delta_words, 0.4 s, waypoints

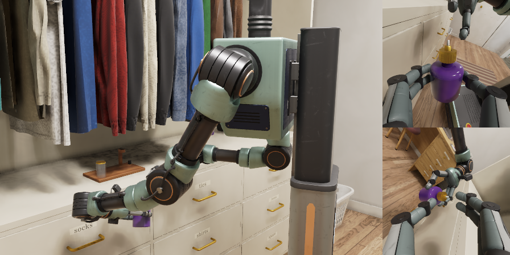R -126 474 1288, -62 34 -71, -59 -80 13, 37, tips 0 -28 145, 12 26 146, -12 26 147. L -174 551 1229, 61 42 67, 79 -25 -55, 53, tips 0 36 145, 12 -34 147, -12 -34 147. Base. Camera 1298, 0 20 98, 100 0 0

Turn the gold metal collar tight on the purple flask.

R left 5 down 15 near 10 tipaway 22 ccw 29 tipleft 27 open 1t500501500i500500500m500501500 L right 10 down 20 near 30 tipnear 13 cw 5 tipright 1 close 15t500461486i500533489m500533489 B500500500
